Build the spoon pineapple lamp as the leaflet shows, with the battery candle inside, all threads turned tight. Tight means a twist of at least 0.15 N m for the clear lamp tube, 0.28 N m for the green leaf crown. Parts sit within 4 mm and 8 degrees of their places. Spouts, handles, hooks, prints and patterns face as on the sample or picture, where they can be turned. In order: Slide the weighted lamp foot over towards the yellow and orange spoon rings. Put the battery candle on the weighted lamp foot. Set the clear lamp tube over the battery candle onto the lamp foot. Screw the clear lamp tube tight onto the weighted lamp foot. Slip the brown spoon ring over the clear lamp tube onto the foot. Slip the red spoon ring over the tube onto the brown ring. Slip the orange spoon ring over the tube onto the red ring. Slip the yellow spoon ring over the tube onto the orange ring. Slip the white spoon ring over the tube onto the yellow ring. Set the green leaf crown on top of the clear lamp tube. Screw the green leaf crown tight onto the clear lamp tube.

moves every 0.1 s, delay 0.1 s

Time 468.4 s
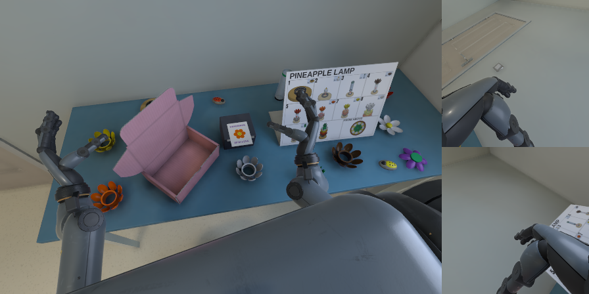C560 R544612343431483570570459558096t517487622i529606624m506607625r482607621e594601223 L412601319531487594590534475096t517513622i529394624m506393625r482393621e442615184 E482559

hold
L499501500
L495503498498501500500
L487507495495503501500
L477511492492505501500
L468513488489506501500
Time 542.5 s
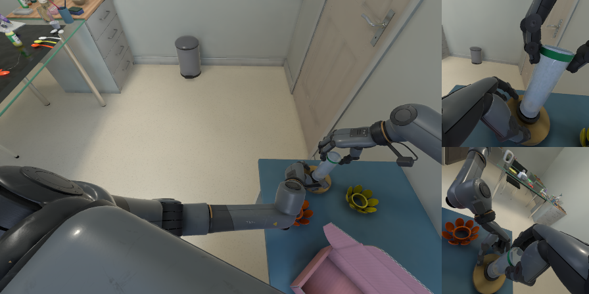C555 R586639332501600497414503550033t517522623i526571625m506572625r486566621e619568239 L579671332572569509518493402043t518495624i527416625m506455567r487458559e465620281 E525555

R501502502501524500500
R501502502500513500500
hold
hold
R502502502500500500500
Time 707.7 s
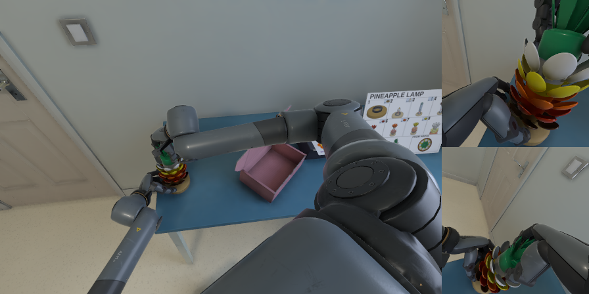C550 R453636353501600497434503575041t516519623i526576625m506577625r485569621e560582332 L446675349560569541561494421043t518496623i527416625m506456573r487459565e428621224 E465550

R499502502499551499500
R499502502499546499500
R499502502500537499500
R499502502500526499500
R499502502499514499500
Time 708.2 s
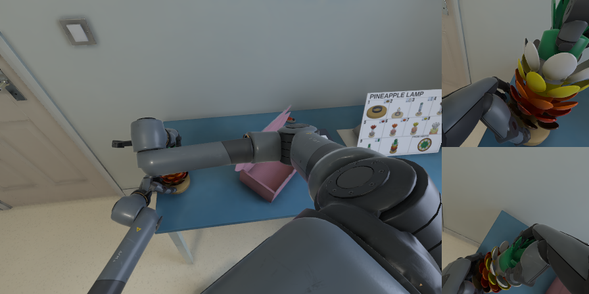C550 R453636353499600497512503599041t516518624i526576625m506576625r485569621e542595328 L447675349560569541561494421043t518496623i527416625m506456573r487459565e428621224 E465550

hold
hold
R499501501501500499500t503517496i499489498m500493498
R498500501503501499500t501506500i500496500m500498500
R498499502502501499500t500499500i500501500m500501500r500501500
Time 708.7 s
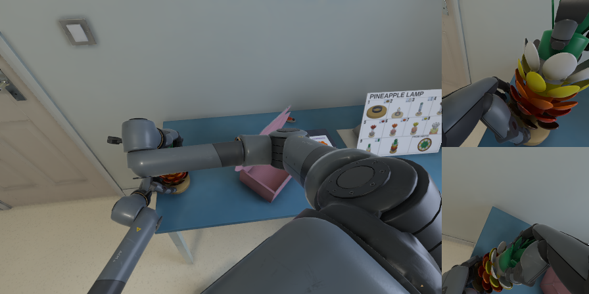C550 R453636353500600498524502597041t517518624i526576625m506576625r485569621e538597327 L446675349560569541561494421043t518496623i527416625m506456573r487459565e428621224 E465550

R499498502t500499500i500501500m500501500r500502500
R499497503t500498500i500501500m500501500r500503500
R498497503500498500500t500498500i500502500m500502500r500503500
R498499503500490500500t500494500i500505500m500505500r499507500e509492505
R499501502500480500500t500492500i501507500m500508500r499513500
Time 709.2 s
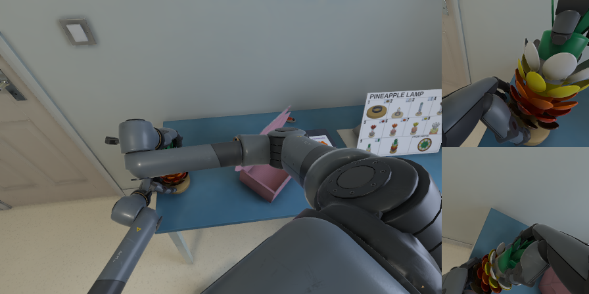C550 R453635353500600500524500597046t517516624i526578625m506579625r485572621e537596328 L446675349560569541561494421043t518495623i527416625m506456573r487459565e428621224 E465550

R500501502499468500500m500505500
R500502502499459500500
R500502502500453500500t500499500e541476507
R500502502500450500500
R499501502499450500500
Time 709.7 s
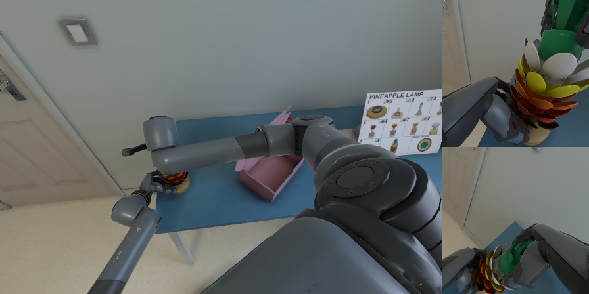C550 R453635353501600500463500593061t516508624i527585625m506585625r484585621e553588331 L446676349560569541561494421043t518495623i527416625m506456573r487459565e428621224 E465550

R499501502499450501500
R499501503499450501500
R500501503499452501500e505463510
R499501504500456501500
R499501504500459500500
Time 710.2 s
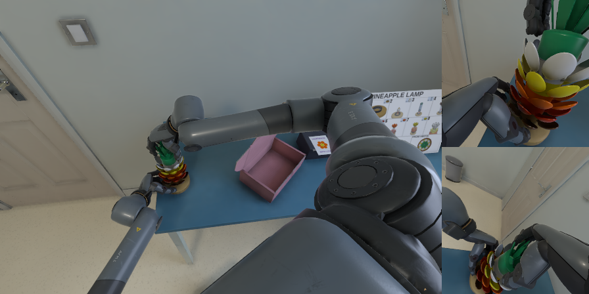C550 R453635352501600500404501527061t516508624i527585625m506585625r484585621e563572334 L446676349560569541561494421043t518495623i527416625m506456573r487459565e428621224 E465550

R499502504499459500500
R499501503499458500500
R499500502499456500500
R499501502499453500500
R498502502499451500500e456507506
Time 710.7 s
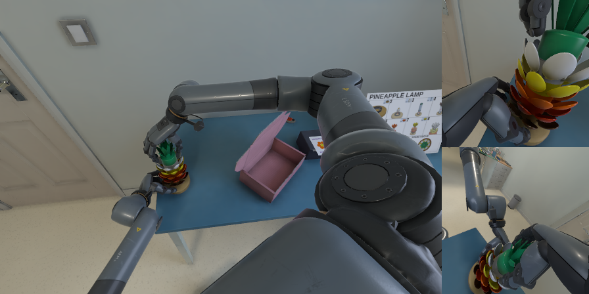C550 R454635353500600501412501452061t516508624i527585625m506585625r484585621e554567339 L446676349560569541561494421043t518495623i527416625m506456573r487459565e428621224 E465550

R498502502500453499500
R498502502500456499500
R499504502500465499500
R500504503500476499500
R500503503500488498500
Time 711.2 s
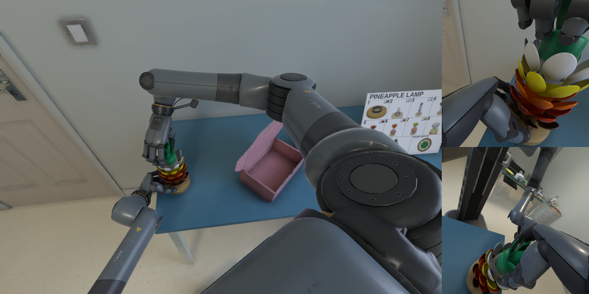C550 R453635353499600501474500403061t516508624i527585625m506585625r484585621e533569340 L447676349560569541561494421043t518495623i527416625m506456573r487459565e428621224 E465550

R499502502500496499500
hold
hold
R500504504499500499500t500503500i500497500m500496500r500496500
R501505504t500508500i499492500m500491500r501491500
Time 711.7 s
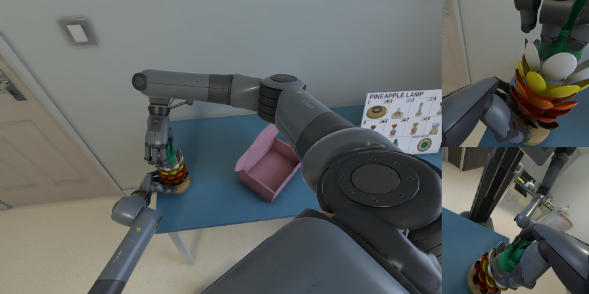C550 R453636353499600501485501401061t516508624i527585625m506585625r484585621e530570340 L446676349560569541561494421043t518495623i527416625m506456573r487459565e428621224 E465550

R500505504t500511500i499489500m500488500r501488500
R499505503t500511500i499488500m500487500r501488500
Rt500510500i499489500m500494500r500496500
Rt501506499i500497499m500498499r500498500
Rt502516497i500493498m500496498
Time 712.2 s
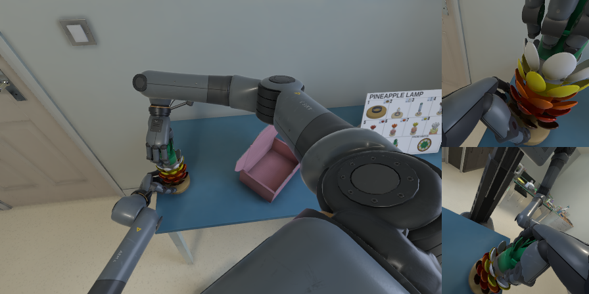C550 R454637353500600500486500401043t516515624i526575625m506575626r485571621e529570340 L446676350560569541561494421043t518495623i527416625m506456573r487459565e428621224 E465550

Rt502524494i499489497m500494497
Rt502523495
Rt502524494i499485497m500490497r500497500
R499502502500502500500t502524495
R499502503500511499500
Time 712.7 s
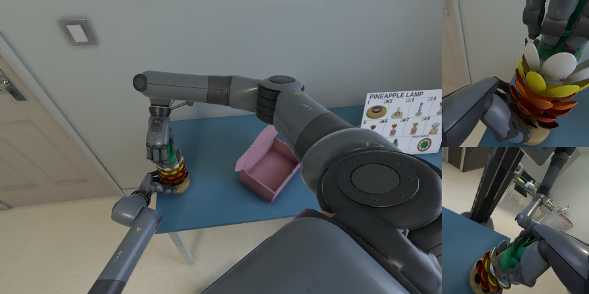C550 R454637353500600500485500401041t516518623i526576625m506575625r485570621e529570340 L446676349560569541561494421043t518495623i527416625m506456573r487459565e428621224 E465550

R500502503500521499500
R500502504500534500500t502517497i499489498m500492498
R500502504500544500500t503518497
R500502504500549500500t503520496i499487498m500491498
R500503504500551500500t503523495i499486497m500490498
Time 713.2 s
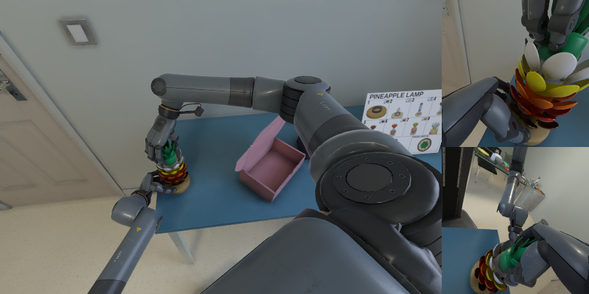C550 R454637353502600501435502424041t516517623i526576625m506576625r486568621e542571340 L446676350560569541561494421043t518495623i527416625m506456573r487459565e428621224 E465550

R500503504500552500500t503524495i499485497
R500502504500551500500
R500502503500545500500
R500502503500539501500 Li500501500
R500502503500531500500 L498518498t499499500r500500499
